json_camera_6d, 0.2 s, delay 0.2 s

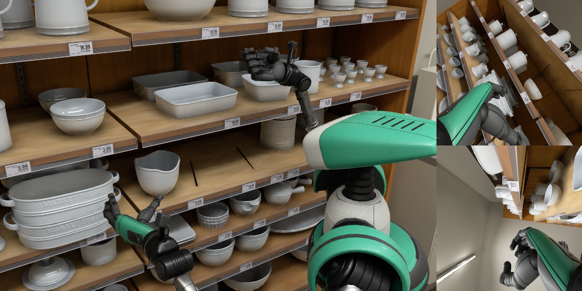R 106 -255 1162, -17 -22 -96, -98 0 17, 15, tips 17 25 107, 17 67 108, 6 44 75, -10 40 66, -21 39 60. L -200 128 1064, -3 -55 83, 100 -2 2, 96, tips 15 12 123, 21 -106 124, 4 -106 125, -13 -107 122, -28 -104 102. Camera 760, 1 -92 -40
{"right": {"position": [0.106, -0.255, 1.162], "rotation": [0.039, -0.975, 0.219, -0.985, -0.001, 0.173], "gripper": 0.015, "thumb": [0.017, 0.025, 0.107], "index": [0.017, 0.067, 0.108], "middle": [0.006, 0.044, 0.075], "ring": [-0.010, 0.040, 0.066], "little": [-0.021, 0.039, 0.060]}, "left": {"position": [-0.200, 0.128, 1.064], "rotation": [-0.007, -0.833, -0.553, 1.000, -0.021, 0.018], "gripper": 0.096, "thumb": [0.015, 0.012, 0.123], "index": [0.021, -0.106, 0.124], "middle": [0.004, -0.106, 0.125], "ring": [-0.013, -0.107, 0.122], "little": [-0.028, -0.104, 0.102]}}

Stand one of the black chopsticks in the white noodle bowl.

{"right": {"position": [0.131, -0.260, 1.159], "rotation": [-0.056, -0.835, 0.548, -0.979, -0.063, -0.196], "gripper": 0.010, "thumb": [0.017, 0.027, 0.106], "index": [0.017, 0.064, 0.107], "middle": [0.007, 0.044, 0.074], "ring": [-0.010, 0.041, 0.066], "little": [-0.020, 0.039, 0.060]}, "left": {"position": [-0.200, 0.128, 1.064], "rotation": [-0.006, -0.833, -0.553, 1.000, -0.020, 0.018], "gripper": 0.096, "thumb": [0.015, 0.012, 0.123], "index": [0.021, -0.106, 0.124], "middle": [0.004, -0.106, 0.125], "ring": [-0.013, -0.107, 0.122], "little": [-0.028, -0.104, 0.102]}}
